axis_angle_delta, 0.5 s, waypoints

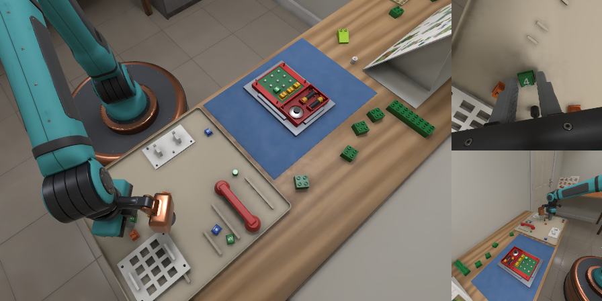R 575 -325 26, 0 0 -100, -56 83 0, 25. Camera 846 -274 646, -27 33 -91, 81 59 -3

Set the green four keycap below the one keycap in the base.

position: 0.0 0.0 -0.3; gripper: 0.0
